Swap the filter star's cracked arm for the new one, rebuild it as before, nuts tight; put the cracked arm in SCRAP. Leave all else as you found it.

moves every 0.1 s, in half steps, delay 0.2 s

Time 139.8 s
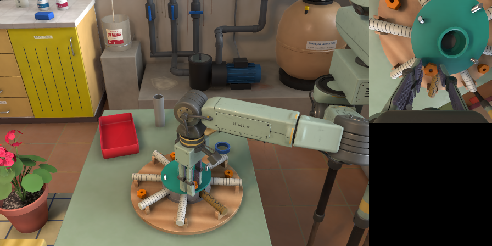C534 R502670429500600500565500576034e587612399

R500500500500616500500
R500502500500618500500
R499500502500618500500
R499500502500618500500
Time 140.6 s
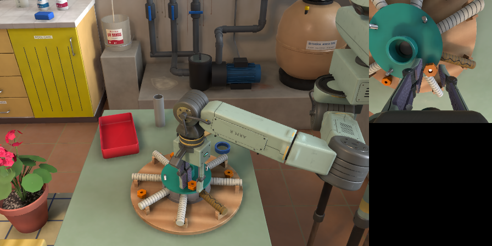C534 R502670430500600500574500433034e584625395

R500500500499616502500e502502499
R500502500500618500500e502494501
R500500500500620500500
R500498500500618500500e502496501
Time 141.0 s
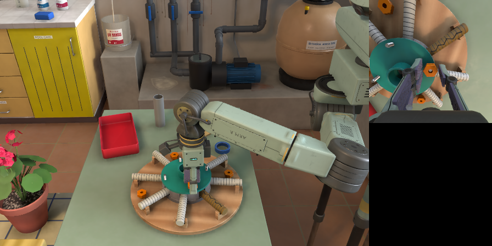C534 R502670430500600500494500400034e584626395

R500500500500620500500e502494501
R500500500500618500500
R500500500500622500500e500500500
R498502499500620500500e501492502
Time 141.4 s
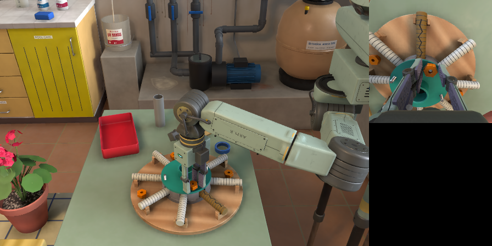C534 R502670430500600500418500442034e584626395

R500500500500616500500
R500500500500608500489e502496501
R500500500500572500500
hold
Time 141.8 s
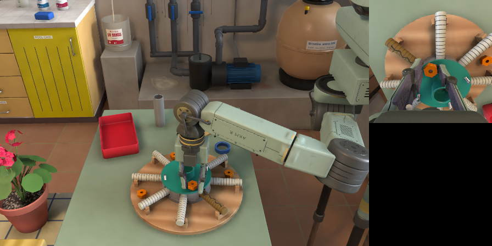C534 R502670430500600500404500527034e583627395

hold
hold
hold
hold
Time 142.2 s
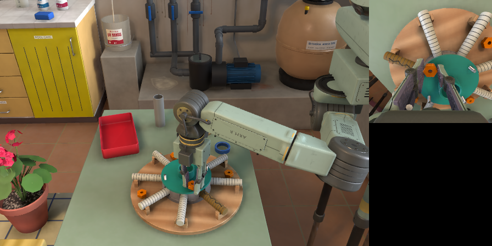C534 R502670430500600500412500547027e584626395

hold
R500500500500450500500
R500500500500400500500
R500500500500384500500e510462509
R500500500500382500500
R500500500500380500500
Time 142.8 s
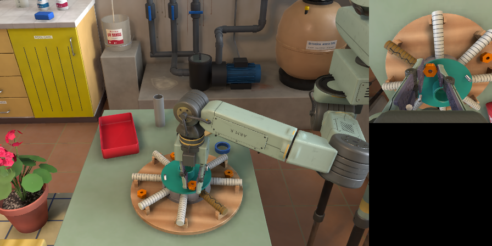C534 R502670430500600500401500511026e584623395

R500500500500382500500e503488503
R500500500500380500500e499496502
R500500500500380500500e499508498
R500500500500382500500e500502500
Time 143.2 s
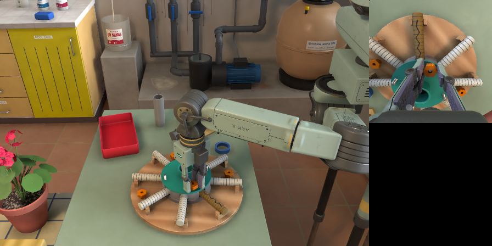C534 R502670430500600500428500430026e586616397

R500500500500378500500e500500500
R498500499500382500500e500500500
R498500499500380500500e502496501
R498500499499380502500e500500500
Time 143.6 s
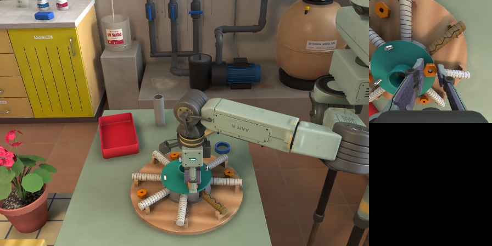C534 R502670430500600500510500400026e586617397

R498500499499382502500
R498500499500382500500e500500500
R498500499500378500500e498502499
R498500499500378500500e499510496
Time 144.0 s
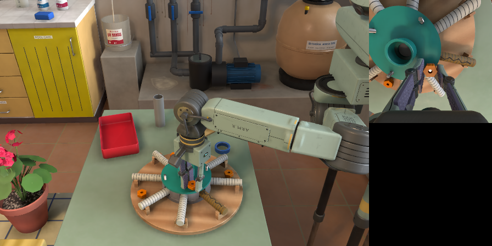C534 R502670430500600500584500446026e586616397

R499500498500378500500e500500500
R499500498500382500500
R499500498500388500510
R499500498498430499507
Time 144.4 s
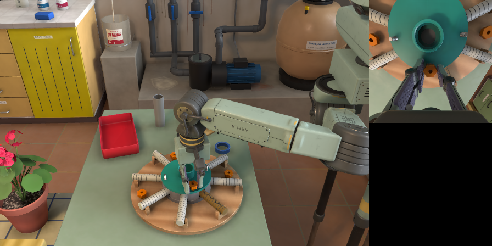C534 R502670430500600500595500532026e586616397

hold
R500500500500496500500
R502500501500508500500
R502500501500550500500
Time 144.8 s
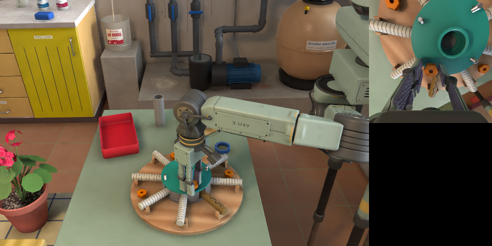C534 R502670429500600500565500576034e587611399

R500500500500594500500
R500500500500616500500e490544485
R500500500500618500500
R500500500500620500500
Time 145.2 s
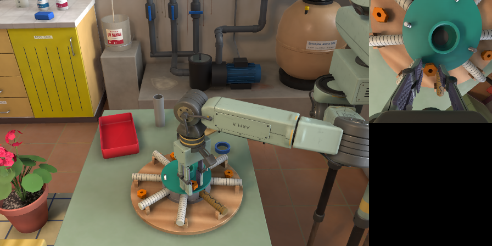C534 R502670430500600500588500548034e586614398

R499500502500620500500
R499502502500620500500
R498502499500620500500
R500500500500618500500e496508499
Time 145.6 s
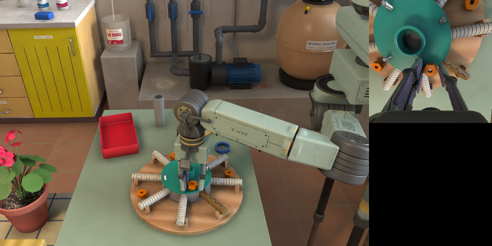C534 R502670430500600500592500462034e585623395

R500498500498616499500e502496501
R500500500498618501500
R500500500500618500500e502496501
R500500500501618498500
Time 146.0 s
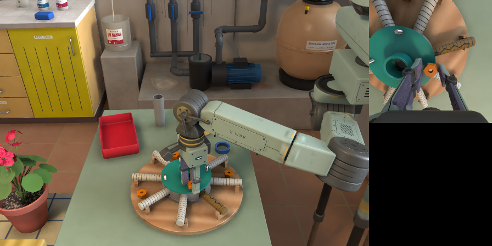C534 R502670430500600500527500404034e583626395

R501500498500620500500e500500500
R500502500500620500500e504492501
R500500500500620500500
R500498500500618500500e498506499
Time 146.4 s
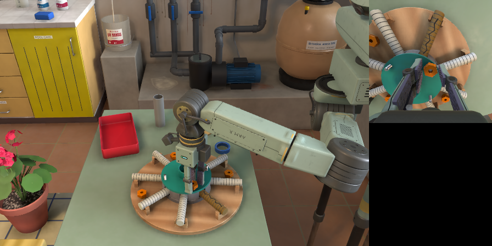C534 R502670430500600500442500419034e583626395

R500500500500618500500e502496501
R500500500500620500500
R500500500500610500490e502494501
R500502500500570500500e505480504
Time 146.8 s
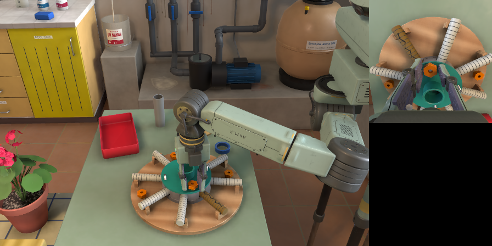C534 R502670430500600500400500495034e584626395

R500500500500526500500
hold
hold
hold
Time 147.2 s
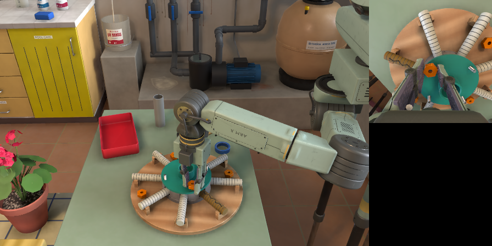C534 R502670430500600500412500547027e584624395

R500500500500498500496
hold
hold
hold
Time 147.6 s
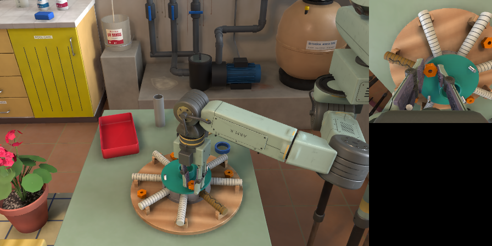C534 R502670430500600500411500547027e584624395

hold
R500500500500450500500
R500500500500400500500
R500498500500382500500
R500498500500384500500
R500498500500382500500e506474508
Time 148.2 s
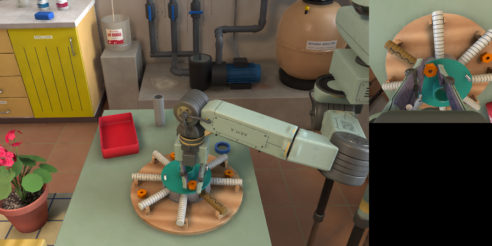C534 R502670430500600500401500511026e585622396

R500498500500382500500e503490503
R500500500500382500500e501492502
R500500500500382500500e500502500
R500500500500380500500e500500500
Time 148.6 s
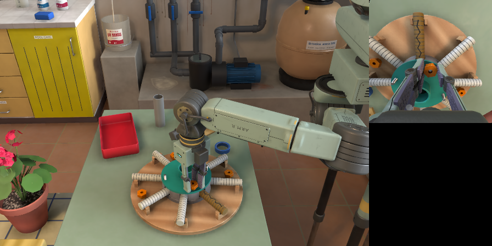C534 R502670430500600500429500430026e586617397

R498500499500380500500e499508498
R498500499500380500500
R498500499499382502500e501504498
R498500499499380502500
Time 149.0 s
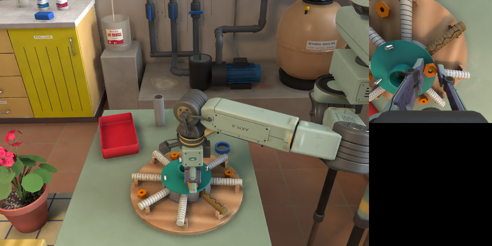C534 R502670430500600500511500401026e586617397

R498500499500380500500e500500500
R498500499500380500500e498504499
R498500499500382500500e502498501
R498500499499380502500e500500500
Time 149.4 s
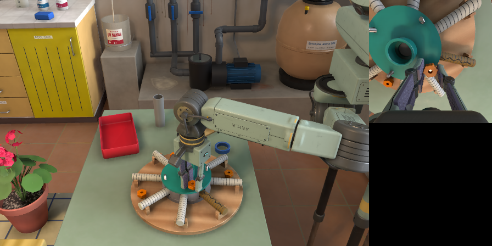C534 R502670430500600500585500447026e586616397

R499498498499380502500
R499498498500380500500
R499498498500390500510e504480507
R501500498499430502507
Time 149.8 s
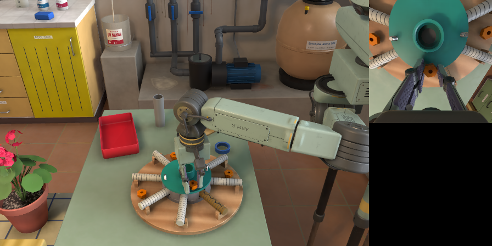C534 R502670430500600500594500533026e586615398

hold
hold
R499500502501508498500
R500500500501550498500
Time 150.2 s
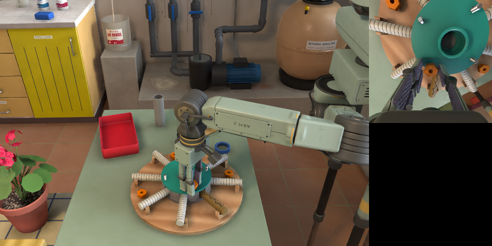C534 R502670429499600500564500576034e587612399

R500500500500596500500e493534488
R500500500499614502500
R499500502500620500500
R500500500498618499500
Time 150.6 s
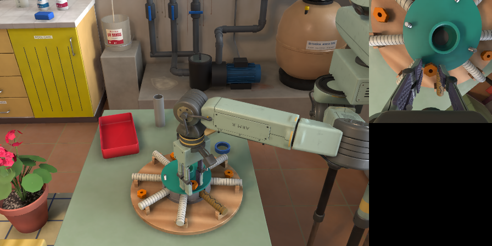C534 R502670429500600500587500549034e586616397

R500500500498618499500e490536491
R500500500500618500500
R500502500500618500500e493522496
R500502500500620500500e500500500
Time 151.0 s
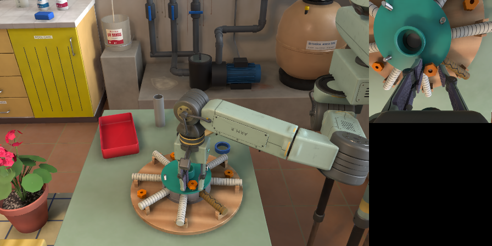C534 R502670430500600500592500461034e584623395

R500500500500618500500
R500498500500620500500e500500500
R500500500500616500500e501492502
R500500500498618499500
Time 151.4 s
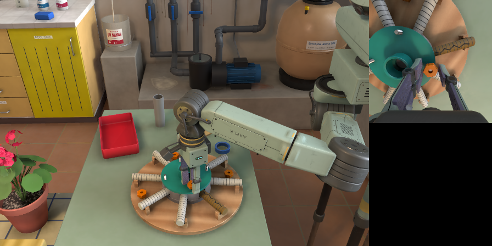C534 R502670430500600500526500404034e584626395

R500500500500620500500e502496501
R500500500500620500500
R501500498500620500500e499508498
R500500500500620500500e502494501
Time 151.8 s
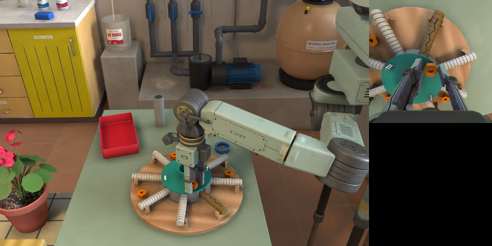C534 R502670430500600500442500419034e584626395

R500500500500618500500
R500500500500618500500e500500500
R498500499500612500488e501490502
R500500500500568500500
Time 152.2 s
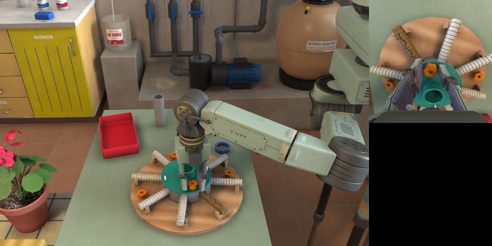C534 R502670430500600500400500495034e584626395

hold
R500500500500504500500
hold
R500500500500500500493
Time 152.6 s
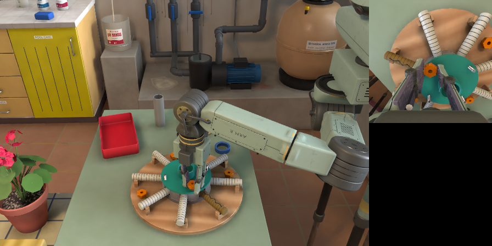C534 R502670430500600500411500547027e584625395

R500500500500498500504
hold
R502500501500500500500
hold
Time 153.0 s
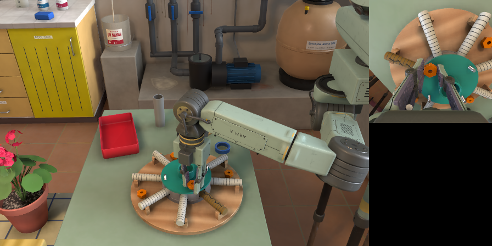C534 R502670430500600500412500547026e584625395

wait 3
R500500500500450500500
R500500500500400500500
R500500500500382500500
R500500500500380500500e509460511
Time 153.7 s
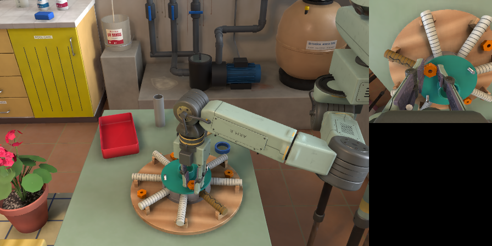C534 R502670430500600500406500533026e584624395

R500498500500380500500
R500498500500380500500e503486505
R499498502500382500500
R499498502500382500500e500498500
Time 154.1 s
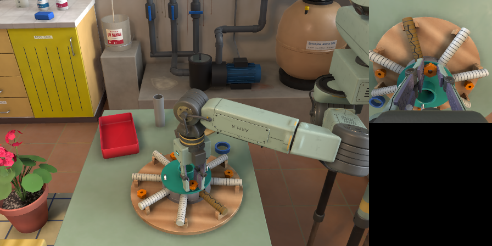C534 R502670429500600500415500447026e586616397

R499498502500380500500e501502498
R499498502500380500500e499506498
R498498499499380502500e500502500
R498498499499380502500e501496502
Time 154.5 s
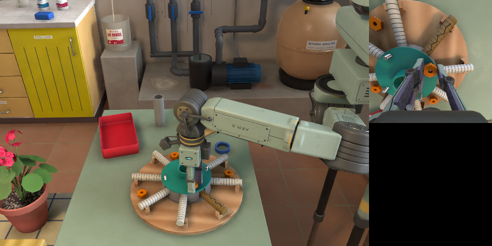C534 R502670429500600500488500401026e586616397

R498498499499380502500e500500500
R498496499500382500500e500500500
R500498500500382500500e498502499
R500500500500382500500
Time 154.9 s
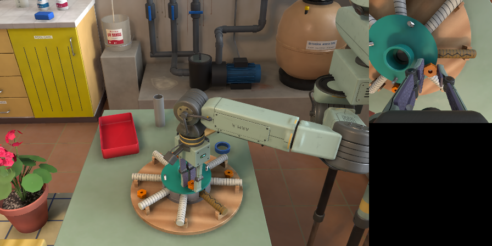C534 R502670430500600500571500430026e586616397

R500500500500382500500e500500500
R500498500500382500500e500502500
R498500499500380500500
R501500498500388500500
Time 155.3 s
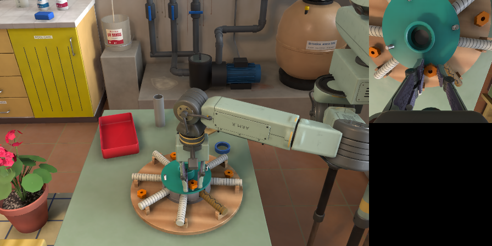C534 R502669430500600500599500511026e586616397

R501498498500432500500
R500500500500474500500
hold
hold
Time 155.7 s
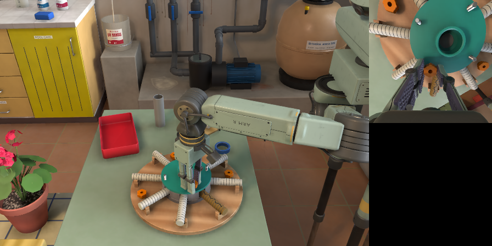C534 R502669430500600500566500575026e587611399

R500484500e498514493
R500468500500502500500e492522492
R497464497500512500500e490512497
R489468493500526500500e487504503
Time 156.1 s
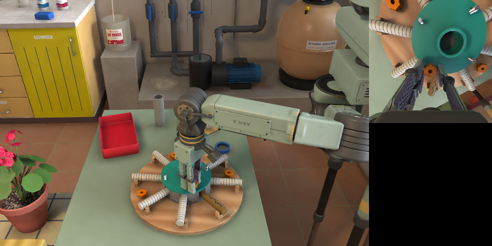C534 R502668430500600500565500576026e587612399

R482480489500556500500
R478492483500586500500
R474500482500604500500e475522499
R474504482498606499500e477518502
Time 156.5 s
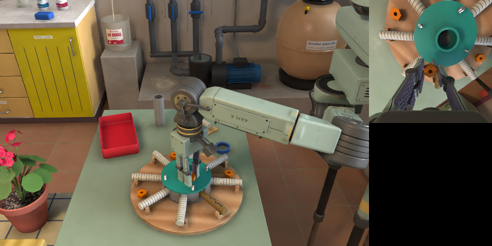C534 R500661428500600500580500560026e584614399

R474506482498610501500
R474506482499610502500
R474506480500610500500
R472506482500610500500
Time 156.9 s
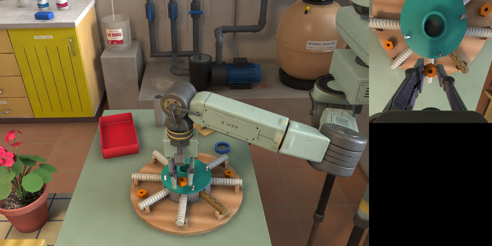C534 R494662424500600500599500485026e579620399

R474506482500610500500e479510507
R474506482499610502500e483500508
R474508480499608502500e487492509
R474510482498610501500e485498508
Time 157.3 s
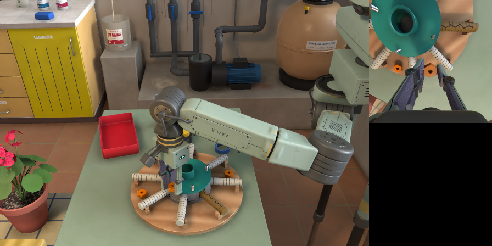C534 R488663420501600501556500417026e573624399

R478512483498608501500
R481520486500598500500
R486540490500562500500
R493558494500524500500
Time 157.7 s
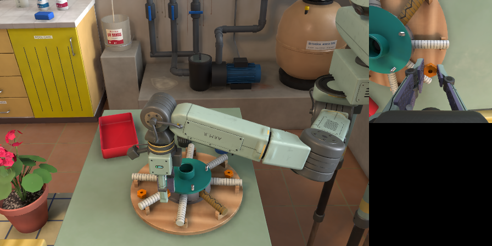C534 R483665416500600500479500402026e570625401

R497564497500508500500
R500558500
R500544500
R500528500
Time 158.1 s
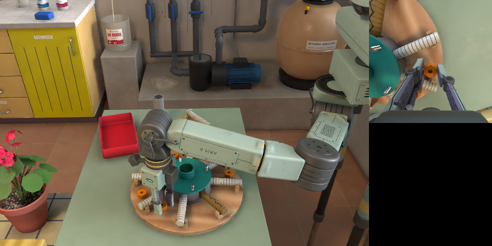C534 R481676415500600500451500413026e568631400

hold
R500504500
hold
hold
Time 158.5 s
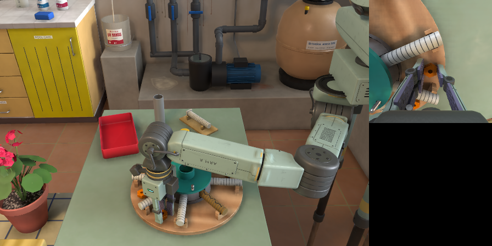C534 R481683415500600500451500413026e569634399

R500500500500500500511
hold
hold
hold
hold
